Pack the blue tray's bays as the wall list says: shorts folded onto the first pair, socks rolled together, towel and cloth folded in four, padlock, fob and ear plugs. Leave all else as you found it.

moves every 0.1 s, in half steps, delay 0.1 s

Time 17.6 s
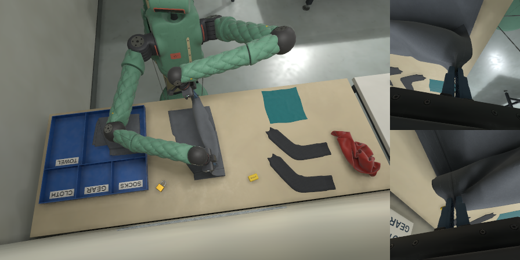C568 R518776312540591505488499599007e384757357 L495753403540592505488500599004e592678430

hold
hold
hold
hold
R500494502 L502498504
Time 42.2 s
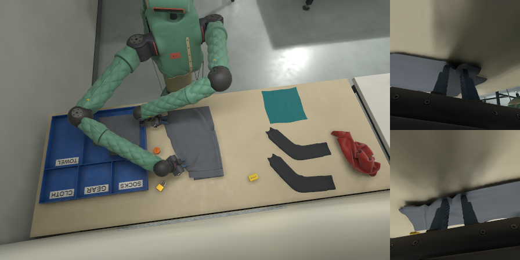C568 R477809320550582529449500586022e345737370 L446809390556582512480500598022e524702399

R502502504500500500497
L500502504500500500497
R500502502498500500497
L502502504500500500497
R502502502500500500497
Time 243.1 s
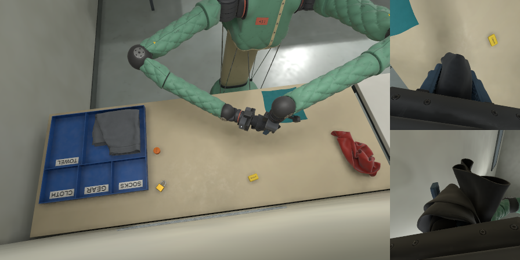C568 R582727345589482457545515588007e430695428 L582737345501600501456501410050e691648401

hold
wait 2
R502496506 L502498504
R500498508
R498498508 L504496504
R496498506
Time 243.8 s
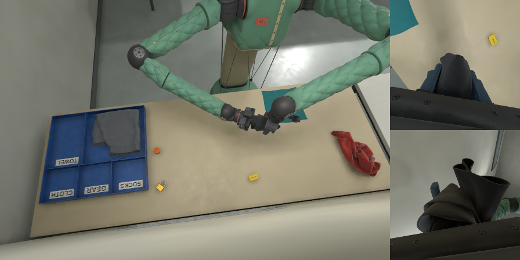C568 R582727345589482457545515588007e430695428 L582737345501600500456501410050e691648401

R496498506 L502496502500500500497
R496498506 L502496502500500500496
R494498508 L502496502500500500509
R492498508 L502496504500500500497
R492498508
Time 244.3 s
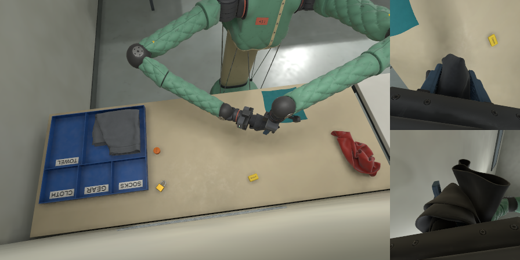C568 R580727347589482458545515588008e428695430 L582737345501600501456501410049e691648401

R494498506
R498498504 L502498502498500500497
hold
R502496504 L502496502500500500497
R502496504
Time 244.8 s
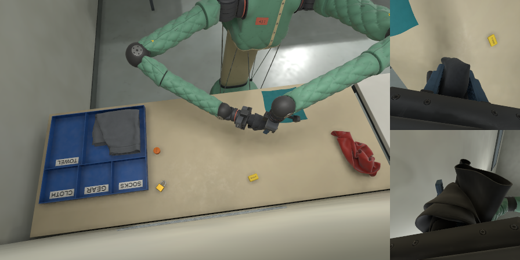C568 R578728347589482458545515588008e427695431 L582737345501600500456500410039e691647401

L502498504500500500497
hold
L502496502500500500497
hold
L500496504500500502497
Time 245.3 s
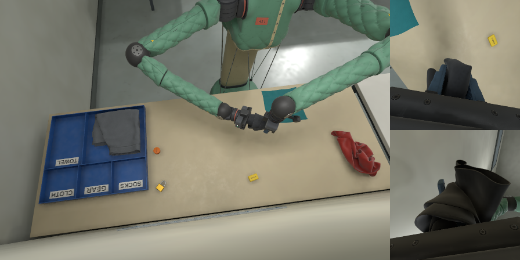C568 R578728347589482458545515588008e427695432 L582737345501600500456501410034e691647401

R506496502 L500498504500500502522
R512496500
R516494495
R518494495 L500496504
R516494495
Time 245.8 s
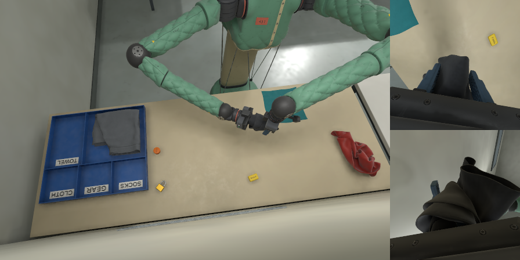C568 R580727346589482458545515588008e428695430 L582737345500600500456501410056e691648401

R516494497
R514494499
hold
R504496502
hold
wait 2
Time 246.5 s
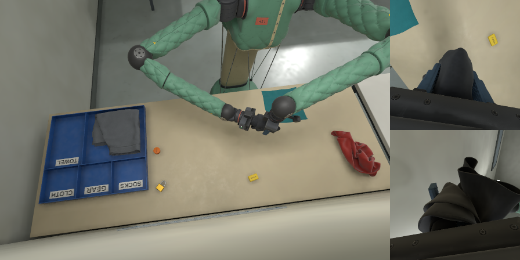C568 R582727345589482458545515588008e430695428 L582737345500600500456500410056e691648401

hold
R506496502
hold
R504496504
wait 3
L502498502500500500497
L502498502500500500496
L502496504500500500509
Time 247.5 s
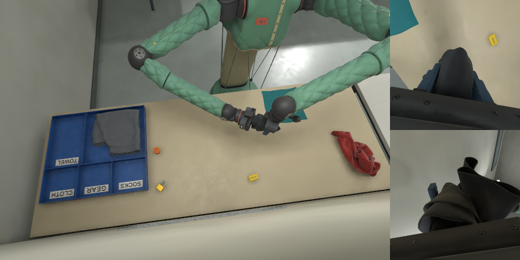C568 R583727345589482458545515588008e430695428 L582737345500600500456501410056e691648401

L502496504498500500497
hold
hold
hold
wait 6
R508494500
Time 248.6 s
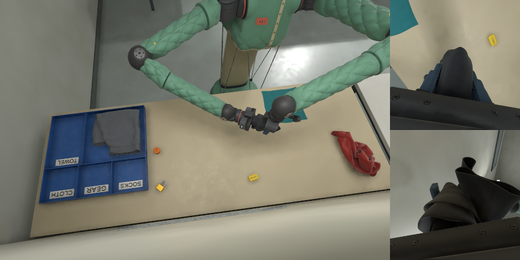C568 R583727345589482458545515588007e430695428 L582737345500600500456500410050e692648401

R512494498e513496482
R516494497e517494479 Le482508493
R518494497
R518494497
R518496497
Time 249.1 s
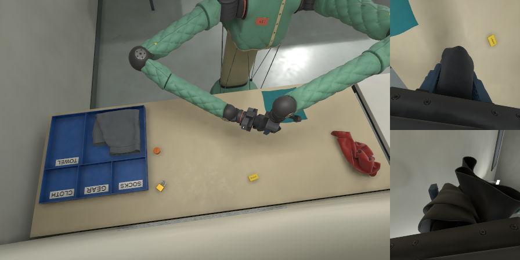C568 R585726344589482458545515588007e432694426 L582737345500600500456500410051e691647402

R518494495
R520494495 L496498504500500500496
L496498504500500500509
hold
L494498506500500498509
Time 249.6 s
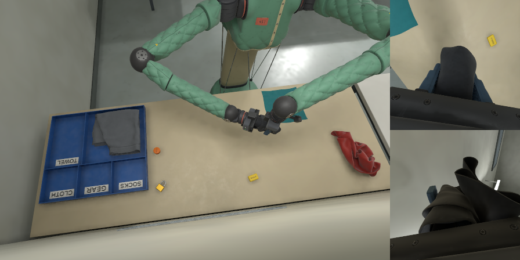C568 R587726343589482457545515588006e433695424 L583737345500600500456500410052e692647402

hold
L496500506500500500509
hold
hold
L496498504
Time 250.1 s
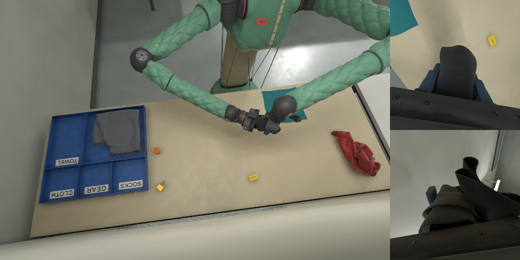C568 R587726343589482457545515588007e433695424 L583737345500600500456500410053e692647402

hold
L496498506500500500532
hold
hold
L502498502
hold
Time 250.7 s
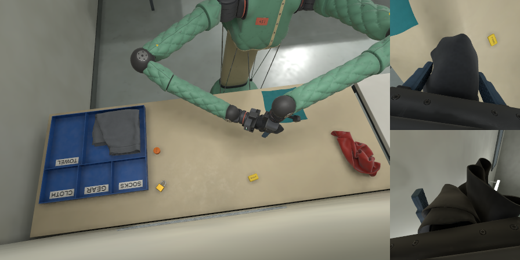C568 R588726343589482458545515588008e434695423 L582737345500600500456500410085e691647402

hold
hold
hold
hold
hold
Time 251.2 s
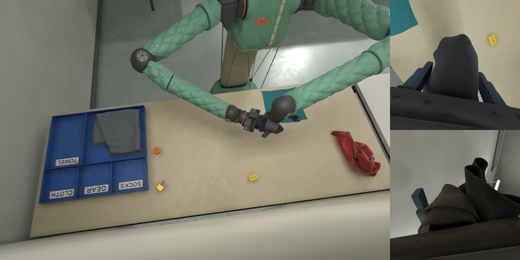C568 R588726343589482458545515588008e434695423 L582737345500600500456500410085e691647402

hold
hold
R502496502500500500522
hold
hold
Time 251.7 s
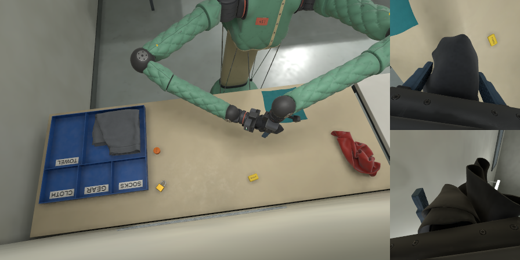C568 R588726343589482458545515588008e434695423 L582737345500600500456500410085e691647402

hold
hold
hold
hold
hold
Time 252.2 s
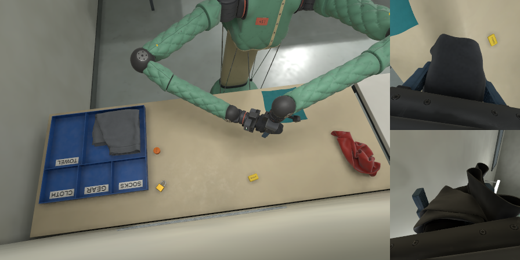C568 R588726342589482458545515588026e434695423 L582737345500600500456500410085e691647402

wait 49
R504496504500502502497
hold
R502496504500500500500
R502498502500500500497
R502498502500500500500
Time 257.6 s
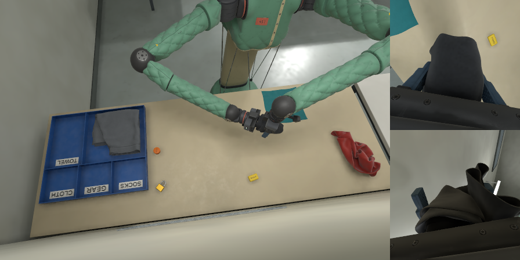C568 R588726343589482457545515588022e434695423 L582737345500600500456500410085e691647402

R502496504500500500497
hold
R504496504500500500497
hold
R502498502500500500497
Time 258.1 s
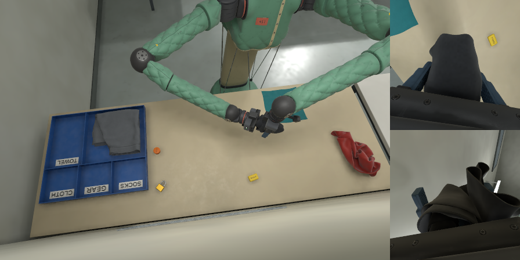C568 R588726343589482457545515588013e434695423 L582737345500600500456500410085e691647402

hold
hold
R504496504
hold
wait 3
L508476500502500504500
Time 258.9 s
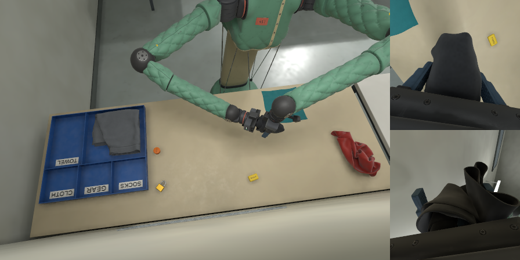C568 R588726343589482457545515588009e434695423 L582737345500600500456500410085e691647402

L514452497504500508500
L524430493507500514500
L530422491509500518500
L532438489511500520500
L532464489511500522500e536534501
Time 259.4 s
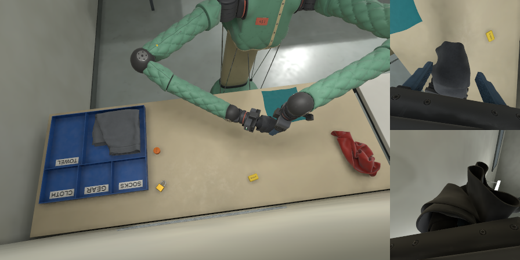C568 R588726343589482457545515588009e434695423 L587722343489599505456500410085e700646404

L532484487511500524500
L534490487513500526500
L534496489513500526500
L534494487513500528500
L536494487513500528500
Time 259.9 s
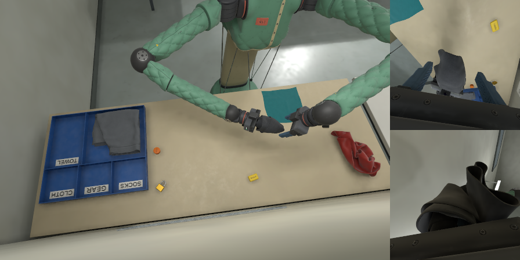C568 R588726342589482457545515588009e434695423 L596719339467593517456500410085e714657407

L538496487513500526500
L538494487513500526500
L535492485511500526500
L536494487511500524500
L532494489511500522500
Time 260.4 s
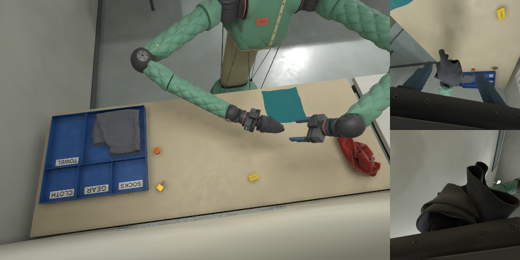C568 R588726343589482457545515588009e433695424 L605717334445579527456500410085e725672409

L524494493509500516500e502538496
L518494495504500512500e496522494
L510496500e492518492
L504498502
hold
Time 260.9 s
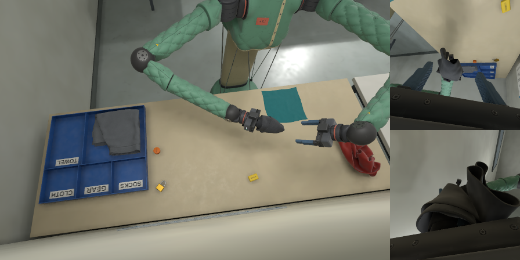C568 R588726343589482457545515588009e433695424 L610717332437571531456500410085e730679410

hold
hold
R502496502471506515497
R502496504441512528500e506504492
R502498504431512533500
R504498504429512535500
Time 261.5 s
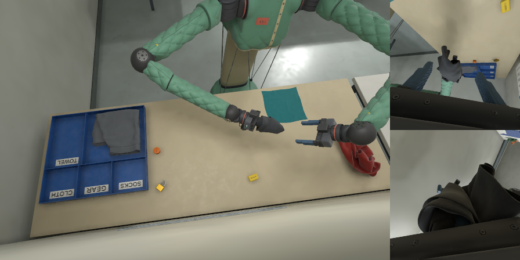C568 R588726343589482457546545576005e433695424 L610717332437571531456500410085e730679410

R502498504433514532500e510508490
R502496504433514532500
R504494502431514533500
R502496502431512533500e510508490
R502498504431512535500
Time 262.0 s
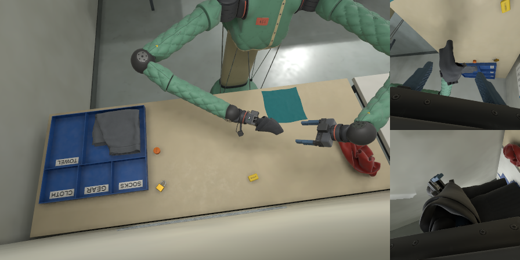C568 R588726343589482457530593523005e433698424 L610717332437571531456500410085e730679410

R502496504431514535500e510504490
R504498504431514533500
R504496504431514533500
R502496504431514535500e508506492
R502496504429514535500
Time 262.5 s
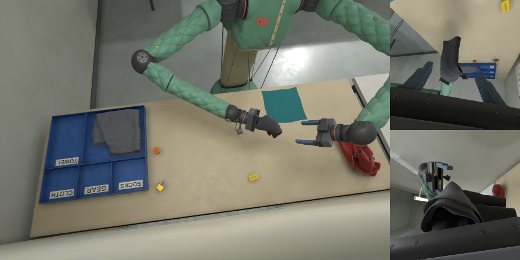C568 R588726343589483457497591458005e432700425 L610717332437571531456500410085e730679410

R502496502431512533500
R502498502433514532500e510510490
R502498504431514535500
R504496504429514535500
R502496502431514535500
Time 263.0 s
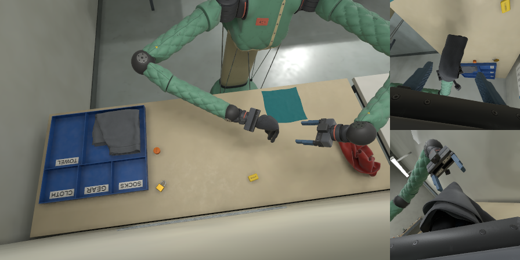C568 R588726343589483457467541415005e432701425 L610717332437571531456500410085e730680410

R502496502431514535500e508508492
R502496504431514533500
R502496504429512533500
R502498504431512533500e508512492
R502496502431514535500
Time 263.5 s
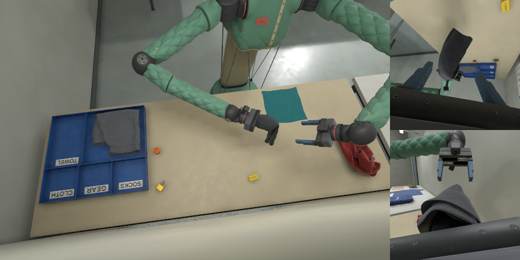C568 R588726343589483457454469417005e432704426 L610717332437571531456500410085e730679410

R502498504431514535500e508508492
R502498504429514535500
R504496504429514533500
R504496504431514533500e508512492
R502496502431514533500
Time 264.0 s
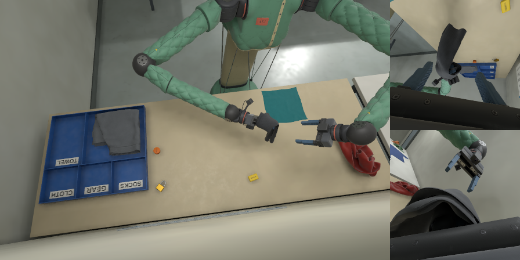C568 R588726343589483457465414463005e431708427 L610717332437571531456500410085e730679410

R502496502431514533500
R502498504431514535500e510512492
R502496504431514535500
R502496504431514533500
R504496504431514533500e508514492
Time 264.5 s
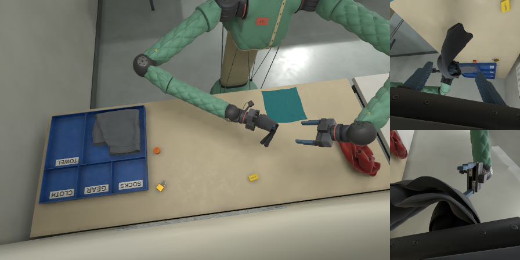C568 R588726342588483456495404528005e431710428 L610717332437571531456500410085e730679410

R504496504429514535500
R504494504431512535500
R502498504431512533500
R502498504435512530500e508514494
R502496504461508519500
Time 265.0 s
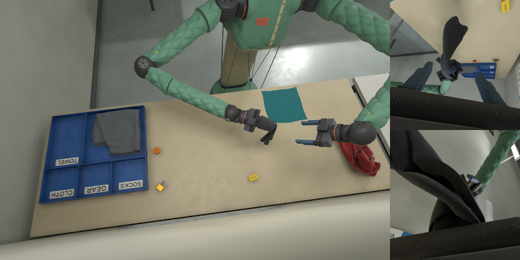C568 R588726343589482457527445579005e431715429 L610717332437571531456500410085e730679410

hold
hold
hold
hold
hold
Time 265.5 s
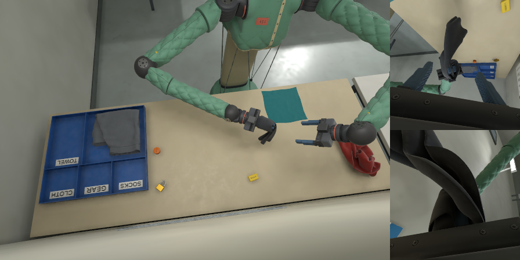C568 R588726343589483457532456584005e431715430 L610717332437571531456500410085e730679410

hold
hold
hold
hold
R504496502496500494500
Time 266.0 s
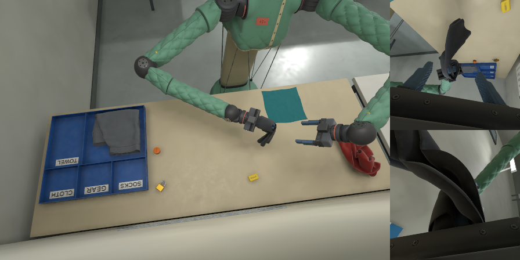C568 R587726343589483457532456584005e431715430 L610717332437571531456500410085e730679410

R504496504494500488500
R504498504491500480500
R502498504489500476500
R504498504487500476500
R502496502489502478500
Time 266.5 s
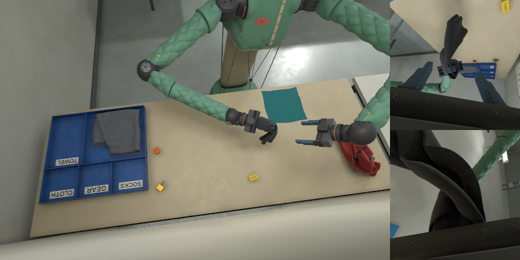C568 R588726343585466459525458587005e433720428 L610717332437571531456500410085e730679410

R502496504491500482500
R502496504494500488500e517514483
hold
hold
hold
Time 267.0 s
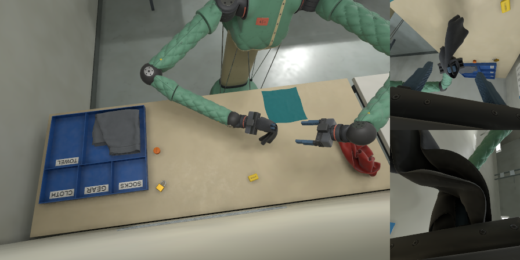C568 R588726343580454461521461589005e436725426 L610717332437571531456500410085e730679410

hold
R502498504500500500509
hold
hold
R502496502
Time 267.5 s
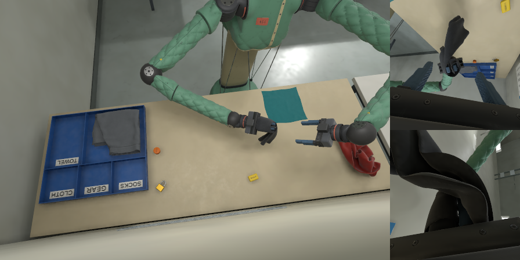C568 R588726343580454461521460589014e436725426 L610717332437571531456500410085e730679410

R502496502510494496500
R502496502528484487500
R502496502539478481500
R502496504543476478500e509490486
R502498504543474478500
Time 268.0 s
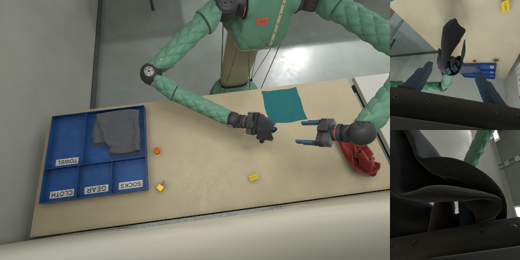C568 R588726343580454461505440580014e436724426 L610717332437571531456500410085e730679410

R502496502543476480500
R504496502543476480500
R502496504543476478500e509490486
R502498504543476478500
R502496502543474478500
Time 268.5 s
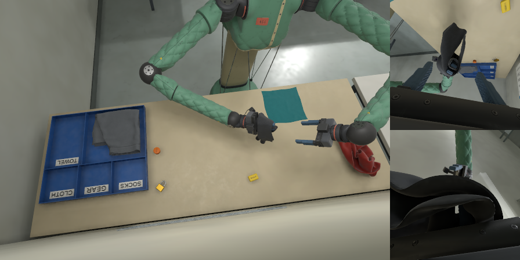C568 R588726343580454461474415546014e436721424 L610717332437571531456500410085e730679410

R502496502543476480500
R502498504543476480500
R502498504543474478500e509490486
R502496502541476478500
R502496502543476480500
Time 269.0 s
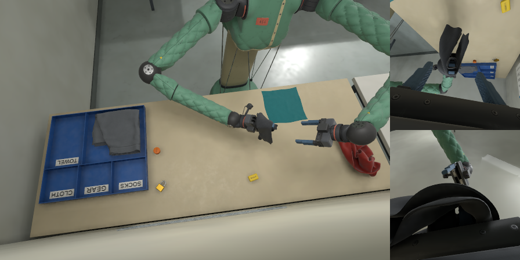C568 R588726343580454461451413500014e436718424 L610717332437571531456500410085e730679410

R502498504545476480500
R502496504543476478500e511492486
R502496502543476478500
R504496502541476480500
R502498502543474480500
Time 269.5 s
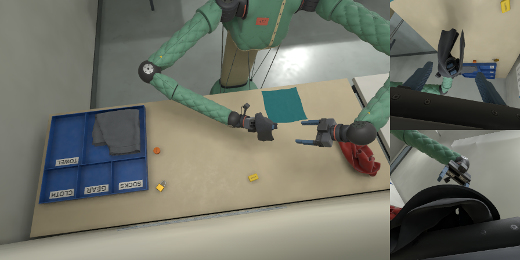C568 R588726343580455460440434454014e437716423 L610717332437571531456500410085e730679410

R502496502533480485500
R502496504516492491500
hold
hold
R502496502
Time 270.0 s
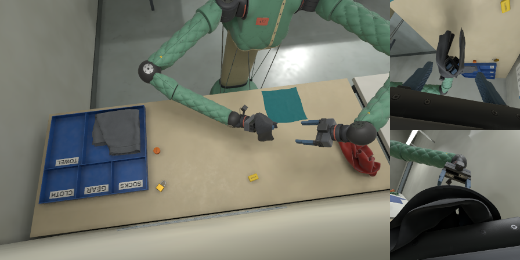C568 R588726343580455461441451436014e437715422 L610717332437571531456500410085e730679410

hold
hold
R500496502
hold
hold
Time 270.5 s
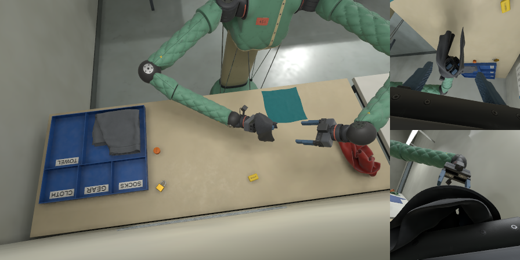C568 R587726342580455461441451436014e437715422 L610717332437571531456500410085e730679410

hold
hold
hold
hold
hold
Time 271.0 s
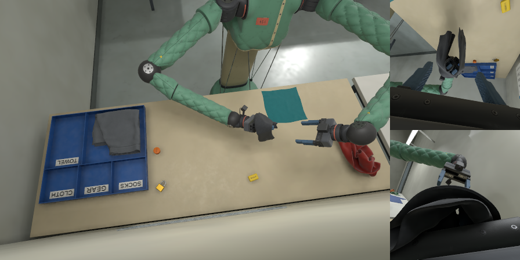C568 R587726342580455461441450436014e437715423 L610717332437571531456500410085e730679410

hold
hold
R502498504488506508500
R502498504475512517500e506494492
R502496504471514519500
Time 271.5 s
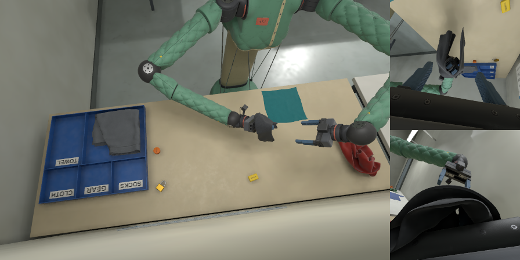C568 R587726343581456461441444441014e436715423 L610717332437571531456500410085e730679410

R502496502471514519500
R502498504471514519500
R502496504471516519500
R504496502471516517500
R504496502471514517500
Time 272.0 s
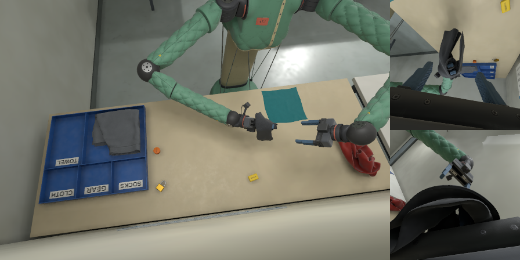C568 R587726343583460461447421469014e435715424 L610717332437571531456500410085e730679410

R502498504471514519500e508498492
R502498504471516519500
R502496504471516519500
R502496504471514519500
R502496502471514517500
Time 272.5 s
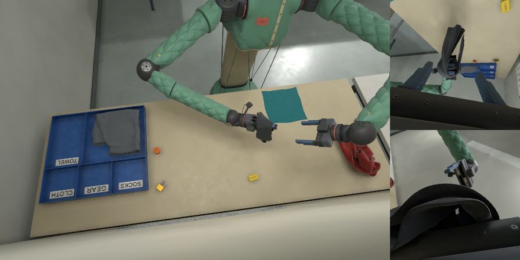C568 R588726343584463460460408500014e434715425 L610717332437571531456500410085e730679410

R502498502471514517500
R502496504473512519500
R502496504471512519500e504496494
R502498504471510521500
R502496504471508521500
